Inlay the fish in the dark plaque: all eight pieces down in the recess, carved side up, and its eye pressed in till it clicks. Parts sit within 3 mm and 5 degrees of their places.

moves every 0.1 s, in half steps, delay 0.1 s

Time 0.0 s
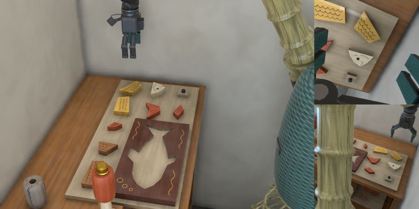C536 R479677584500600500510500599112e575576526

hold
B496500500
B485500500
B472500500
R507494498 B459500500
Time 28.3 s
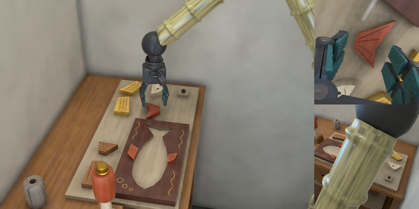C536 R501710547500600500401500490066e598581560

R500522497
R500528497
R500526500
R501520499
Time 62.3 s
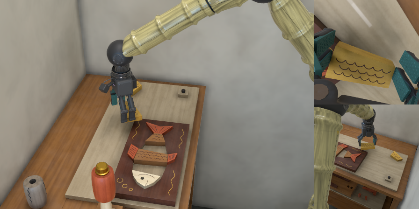C536 R476708520500600501454499589098e580587516

R541498379499450499500e525482468
R541498379499450499500e521486470
R540498380499448499500
R540500380500448500500
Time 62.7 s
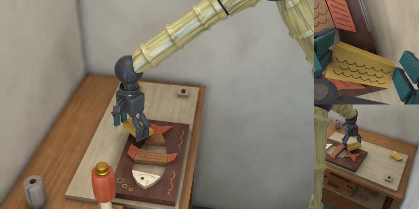C536 R484708494500600500424500564098e585584509

R540498380499450501500
R539500387499454499500
R535502400499458499500
R525506425499468499500
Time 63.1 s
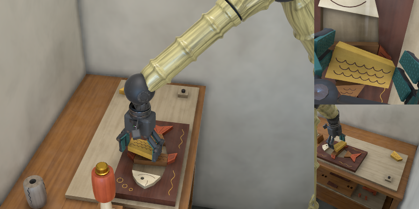C536 R493708466500600501404500529098e587583503

R516508452499480499500
R508506474497490500500
R503504491499496501500
R501500499
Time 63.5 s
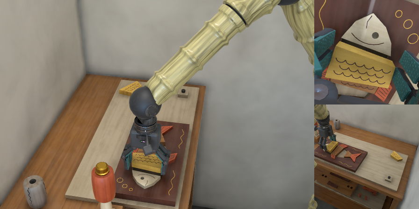C536 R496709460500600500402500519098e586584501

hold
hold
R500502500
R501506501
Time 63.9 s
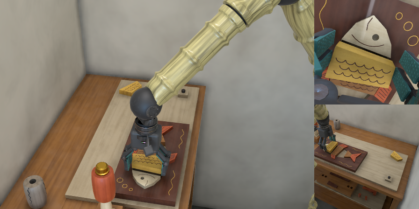C536 R496710459500600500402500519098e586584501

R501508501
R500506500
R501506499
R501508499
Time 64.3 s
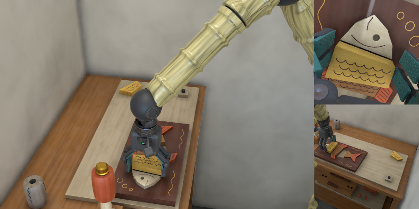C536 R496711460500600500402500519098e586585501

hold
R500502500
hold
hold
R501504501
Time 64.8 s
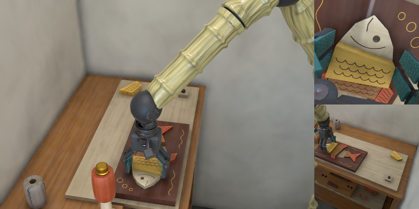C536 R496712460500600500402500519098e585585501

R501508501
R500510500
R501510499
R501510499
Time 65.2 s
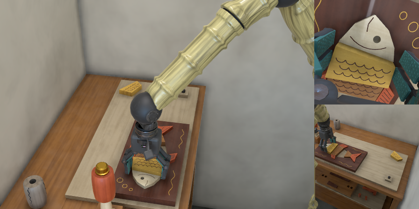C536 R496714460500600500402500519098e584586501

R500508500
R500508500
R500506500
hold
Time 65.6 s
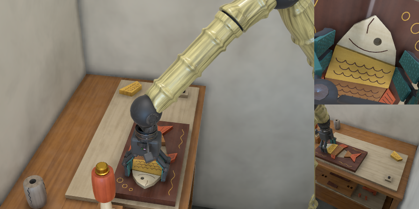C536 R496716460500600500402500519098e583587500

hold
R500502500500500500510
R500502500500500500508
hold
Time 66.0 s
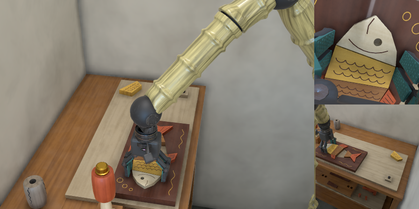C536 R496717460500600500402500519107e583587500

hold
R501488499
R501470499
R499460510500506500500
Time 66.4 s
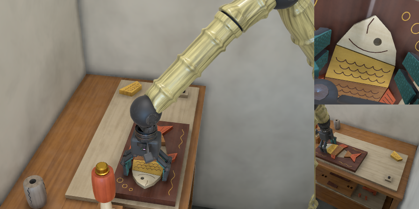C536 R496714460500600500402500519106e584586501

R498464528500514500500
R494480555500528500500
R490494585500542500500
R488500605500550500500e509490517
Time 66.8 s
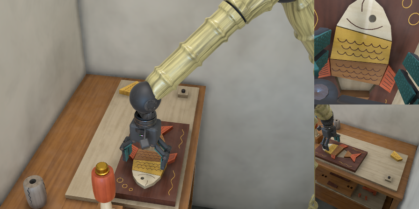C536 R494709474500600500410500543106e588582505

R487502615500556500500
R487502618501560499500
R487500621501560499500
R487498621500558500500
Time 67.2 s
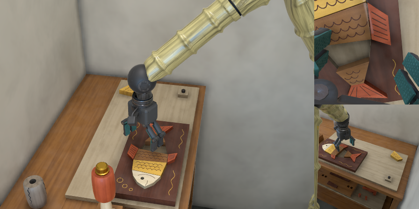C536 R492709497500600499433501574106e588581509

R488498619501558501500
R487500621503558500500
R485500619501560499500
R487500621500560500500
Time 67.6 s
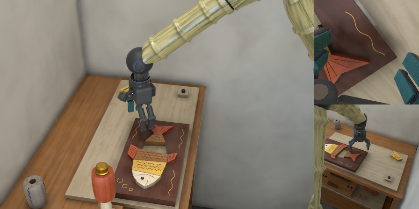C536 R489709523500600499472501596106e586582515

R487500621501558501500e482514510
R488498619503558500500
R487498618503558500500
R487500621501558501500
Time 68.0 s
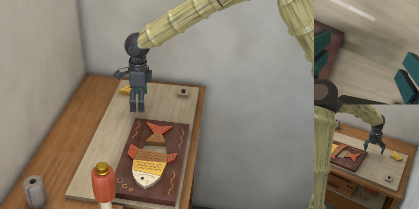C536 R486709553500600499522501598106e582585519

R485500619501558501500
R488502611501556499500
R489508598501548499500
R492512575501536501500
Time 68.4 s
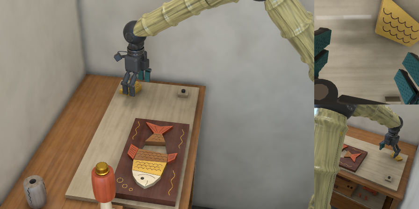C536 R483710574501600499555500584106e575591526

R495516548501524501500
R499512524501512501500
R499504507501504501500
R500500500
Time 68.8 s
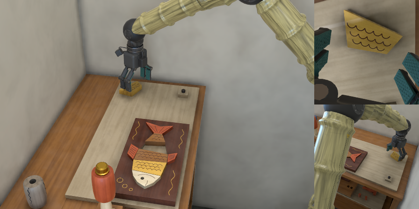C536 R482713581500600500565500576106e572594528

hold
hold
R501498499
hold
hold
R501498499
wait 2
R501506499
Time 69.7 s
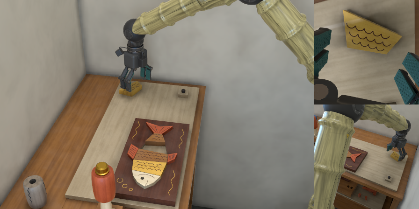C536 R483713581500600500564500576106e573594528

R503516497500502500500
R501524499
R500524500
R500516500
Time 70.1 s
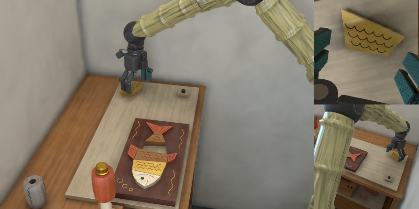C536 R483717581500600500565500576106e571596528

R501510499500500500469
hold
hold
hold
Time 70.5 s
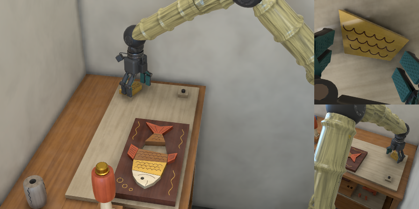C536 R483719581500600500565500576084e570596529

R503496500
R503476500
R501454496500498500500
R504442482500488500500e522476483
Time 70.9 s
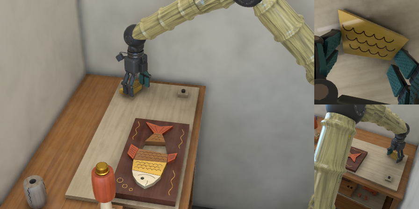C536 R483716581500600500565500576084e572594528

R509444462500474500500e529470478
R514462433501456499500e539464482
R521482412501440499500e542464488
R523494401500430500500e541466489
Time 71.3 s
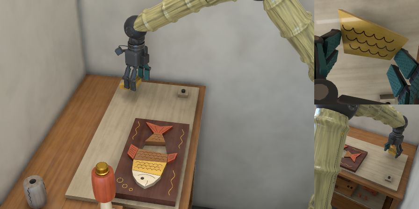C536 R485706570500600500544500590084e580587524

R526498392500426500500e539468494
R525498391500424500500e538470498
R526498389499424499500
R526498389499424499500
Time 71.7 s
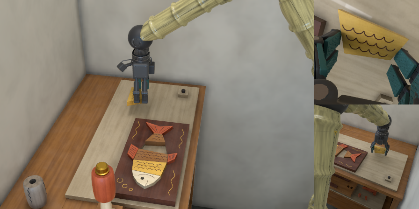C536 R490706547500600501488499599084e588581523

R525498391499424499500
R525498391499424499500
R525498391497424500500
R525500391499424501500
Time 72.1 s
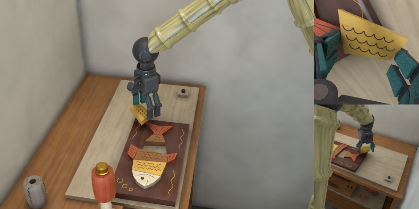C536 R496706520500600501430500571084e593577524

R526500392500426500500
R523500403499434499500
R520502419499446499500
R512508445497462500500
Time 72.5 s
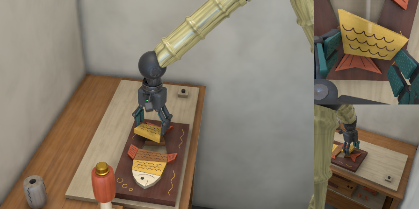C536 R501706499500600501404500529084e594577524

R508510466497476500500
R504508484
R501502496500498500500
hold
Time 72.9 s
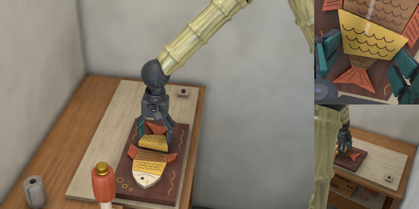C536 R502708494500600500402500518084e593577525

hold
hold
hold
R501500501
hold
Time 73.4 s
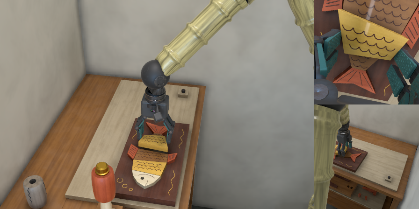C536 R502708494500600500402500518084e593577525

hold
R500500500
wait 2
R501502499
R501508499
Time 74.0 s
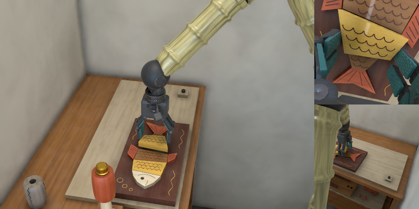C536 R502708495500600500402500518084e593578525

R501508499
R501506499
R503506500
R501508501
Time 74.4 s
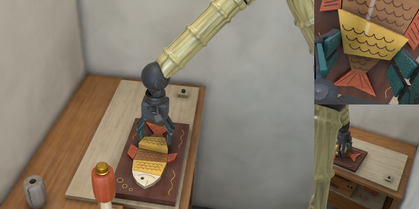C536 R502711495500600500402500518084e592578524

R500506500
hold
hold
hold
R500504500
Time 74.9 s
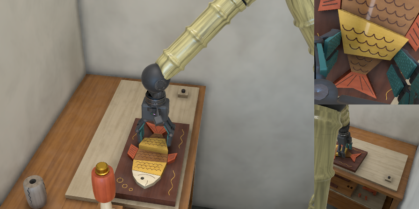C536 R502711495500600500402500518084e592578524

R500508500
R501510499
R501510499
R500510500
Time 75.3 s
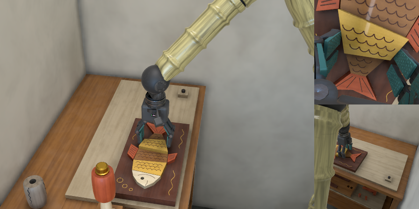C536 R502713495500600500402500518084e590579524

R500508500500502500500
R500508500
R501506499
R501504499
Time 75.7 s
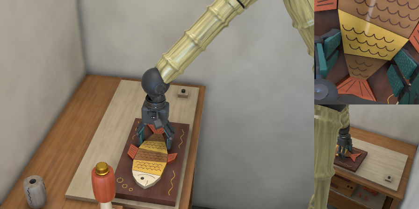C536 R502715495500600500402500519084e589580524

hold
hold
R500502500500500500510
R500502500500500500508
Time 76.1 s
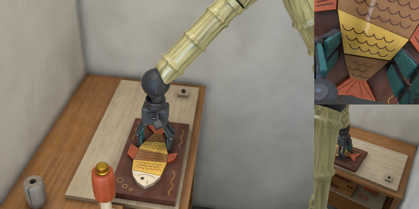C536 R502715495500600500402500519091e589580524

hold
hold
R501488499
R500470500e518488498
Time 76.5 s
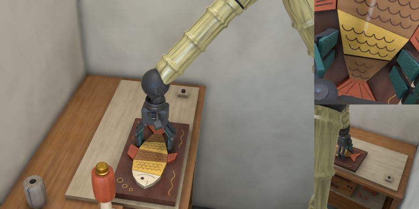C536 R502715495500600500402500519092e590580524

R504460510500506500460
R510464524500520500460
R517476549500540500460
R524490573500560500477
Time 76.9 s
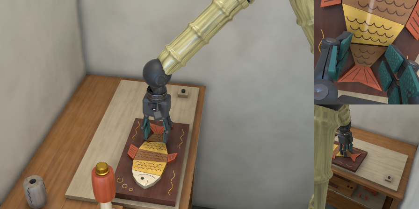C536 R504708500500600500406500534052e596576524

R530496590500574500500
R535498600500582500500
R536500604501584499500
R535500605501586499500
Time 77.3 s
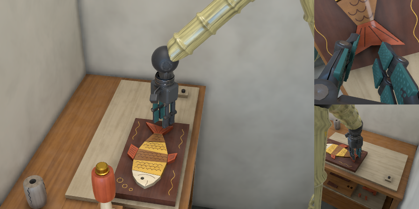C536 R511707521500600499442500581034e603572522

R535500605501586499500e515492470
R536500604501586499500
R536498604503586500500
R536500607503586500500
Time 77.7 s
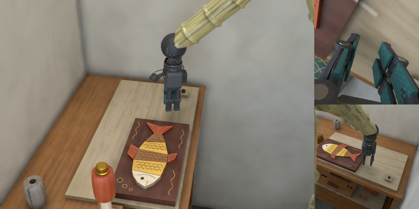C536 R520707547500600500512501599034e606570517

R536500607501584499500
R535500605501584499500
R533500598501580499500
R529500586501570499500
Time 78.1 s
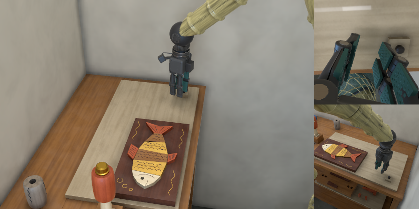C536 R527707567500600499562501578034e603572515

R523500566501554499500
R515500542503536500500
R508500521503518500500
hold
